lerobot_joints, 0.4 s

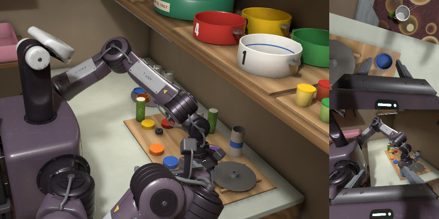R joints 88 119 -41 116 -77 87 -122, 254 -322 327, 21 91 -36, 98 -22 0, 110. L joints 122 -4 -111 82 -53 31 -74, 469 -153 54, 5 -26 -97, -98 -19 0, 69. Torso joints 529. Base. Camera -40 -868 827, 40 77 -50, 90 -43 5
{"right_j1.pos": 88.4, "right_j2.pos": 118.6, "right_j3.pos": -41.1, "right_j4.pos": 116.1, "right_j5.pos": -76.6, "right_j6.pos": 87.0, "right_j7.pos": -122.0, "right_grip.pos": 100, "left_j1.pos": 121.7, "left_j2.pos": -3.8, "left_j3.pos": -111.1, "left_j4.pos": 82.4, "left_j5.pos": -53.5, "left_j6.pos": 31.2, "left_j7.pos": -73.6, "left_grip.pos": 63, "t1.pos": 529.4, "forward.pos": 0.0, "left.pos": 0.0, "turn_left.pos": 0.0}

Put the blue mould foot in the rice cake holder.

{"right_j1.pos": 88.4, "right_j2.pos": 118.7, "right_j3.pos": -41.1, "right_j4.pos": 116.1, "right_j5.pos": -76.6, "right_j6.pos": 87.0, "right_j7.pos": -122.0, "right_grip.pos": 100, "left_j1.pos": 119.8, "left_j2.pos": -4.1, "left_j3.pos": -112.1, "left_j4.pos": 82.7, "left_j5.pos": -52.4, "left_j6.pos": 29.5, "left_j7.pos": -73.9, "left_grip.pos": 56, "t1.pos": 529.4, "forward.pos": 0.0, "left.pos": -0.1, "turn_left.pos": 0.0}
